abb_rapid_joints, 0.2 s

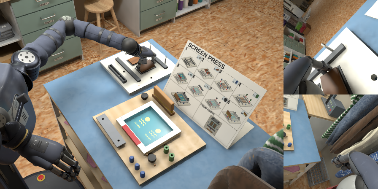R joints 122 58 -68 131 -80 105 -106, 362 -201 1199, 0 0 -100, 100 0 0, 96, tips 15 -12 123, 21 106 124, 4 106 125, -13 107 122, -28 104 102. L joints 68 83 -78 94 47 -69 63, 500 604 901, -9 15 -98, -71 -70 -4, 86, tips 14 2 125, 24 -99 126, 6 -99 125, -10 -43 56, -22 -42 51. Torso joints 660. Base. Camera 659 -585 1933, -10 68 -72, 99 15 0
T_ROB_R: MoveAbsJ [121.6,58.5,-67.5,131.5,-80.1,105.2,-106.2], vmax, fine, tool0;
T_ROB_R: g_MoveTo 96.0;
T_ROB_R: Set_thumb [14.9,-12.1,123.1];
T_ROB_R: Set_index [21.1,105.7,124.2];
T_ROB_R: Set_middle [4.0,106.3,125.3];
T_ROB_R: Set_ring [-12.5,106.7,121.6];
T_ROB_R: Set_little [-28.1,104.4,102.2];
T_ROB_L: MoveAbsJ [68.2,82.7,-77.6,93.6,46.5,-68.6,63.1], vmax, fine, tool0;
T_ROB_L: g_MoveTo 85.7;
T_ROB_L: Set_thumb [14.3,1.6,124.7];
T_ROB_L: Set_index [23.6,-99.4,126.3];
T_ROB_L: Set_middle [6.0,-98.7,125.2];
T_ROB_L: Set_ring [-10.4,-42.7,55.9];
T_ROB_L: Set_little [-21.9,-41.7,50.7];
Set_torso [659.7];
Set_base [0.0,0.0,0.0];

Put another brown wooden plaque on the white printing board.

T_ROB_R: MoveAbsJ [121.6,58.5,-67.5,131.4,-80.1,105.2,-106.3], vmax, fine, tool0;
T_ROB_R: Set_thumb [14.9,-12.0,123.1];
T_ROB_L: MoveAbsJ [68.0,82.5,-77.7,93.8,46.7,-69.0,63.4], vmax, fine, tool0;
T_ROB_L: g_MoveTo 70.8;
T_ROB_L: Set_thumb [14.1,-12.3,125.8];
T_ROB_L: Set_index [23.6,-92.4,126.9];
T_ROB_L: Set_middle [6.0,-91.0,125.3];
T_ROB_L: Set_ring [-10.7,-43.0,55.9];
T_ROB_L: Set_little [-21.5,-41.7,50.6];
